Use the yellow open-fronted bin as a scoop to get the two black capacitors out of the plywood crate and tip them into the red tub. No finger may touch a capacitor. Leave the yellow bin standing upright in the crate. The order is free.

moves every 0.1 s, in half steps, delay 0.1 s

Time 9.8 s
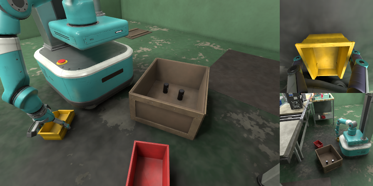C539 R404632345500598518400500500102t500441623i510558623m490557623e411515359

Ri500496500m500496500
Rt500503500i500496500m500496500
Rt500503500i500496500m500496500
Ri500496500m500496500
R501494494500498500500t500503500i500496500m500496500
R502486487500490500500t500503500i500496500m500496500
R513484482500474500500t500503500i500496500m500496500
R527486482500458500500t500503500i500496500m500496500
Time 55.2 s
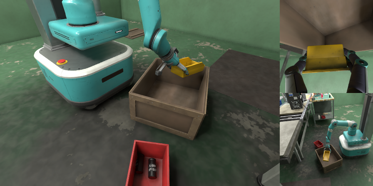C539 R544592396557572539444500583074t500454622i510542623m490542623e492492388

R498604504502500501500
R498604499
R498598499
R498590499
R498572499
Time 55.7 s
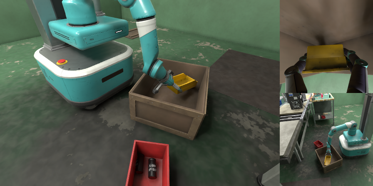C539 R544619397557572541444497583074t500454622i510542623m490542623e492519388

R498554499
R500538500
R500530500
R500520500
R500514500
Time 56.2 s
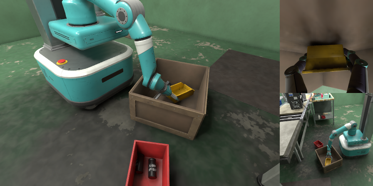C539 R543631397557572541444498583074t500454622i510542623m490542623e489530390

R500508500
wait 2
Rt500530498i500477498m500478498
Rt500513501i500490500m500491500
Rt500499500i500501500m500501500
Rt500498500i500502500m500502500
Rt500497500i500503500m500503500
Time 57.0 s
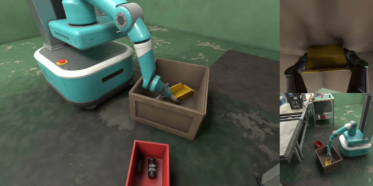C539 R544632397557572540444498583079t500451622i510545623m490545623e489532390

Rt500497500i500503500m500503500
Rt500492499i500509500m500509500
Rt500486499i500517500m500516500
Rt500483497i500523495m500519497
Rt500484495m500518495
hold
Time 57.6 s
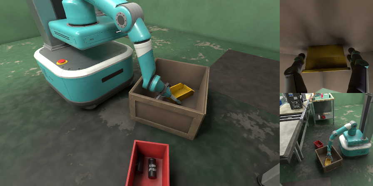C539 R544632397557572540444498583106t500434620i510566621m490563622e489532390

Rm500506497
hold
hold
hold
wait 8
R500492500
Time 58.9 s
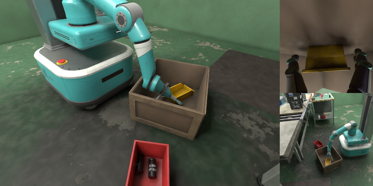C539 R544632397557572540444498583106t500427617i510571618m490572618e489532390

R500482500
R501466498
R500450500
R500430500
R502416501
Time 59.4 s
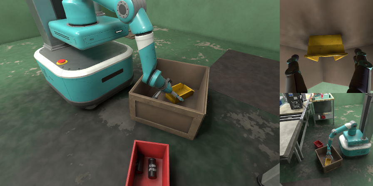C539 R544621397557572540444498583106t500427617i510571618m490572618e492519388

R502402501
R500394500
R500390500
R500388500
R502392501
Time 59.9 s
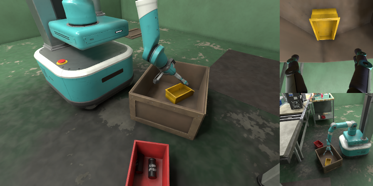C539 R544593397557572540444498583106t500427617i510571618m490572618e492491388

R502398501
R500420500
R500446500
R500472500
hold
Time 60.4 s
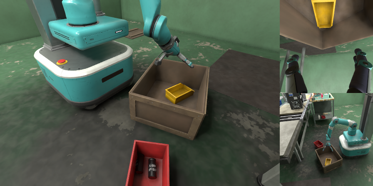C539 R544575397557572540444498583106t500427617i510571618m490572618e488475391

hold
hold
R500500500
hold
hold
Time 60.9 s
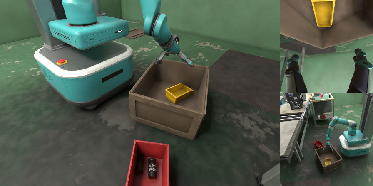C539 R544575397557572540444498583106t500427617i510571618m490572618e488475391

hold
hold
hold
hold
hold
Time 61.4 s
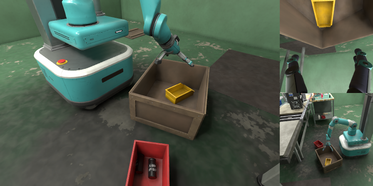C539 R544575397557572540444498583106t500427617i510571618m490572618e488475391

done
